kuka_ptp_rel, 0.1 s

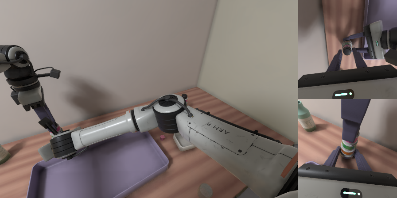R joints 80 -4 -103 71 -146 53 77, 624 153 22, 71 30 -64, 39 -92 0, 56. L joints 106 9 -118 40 -60 86 128, 626 156 128, 0 0 -100, -98 -20 0, 41. Torso joints 296. Base. Camera 149 -38 483, 74 -36 -56, -43 -90 0

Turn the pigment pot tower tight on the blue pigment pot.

R: GRIP(46.3)
L: GRIP(1.2)
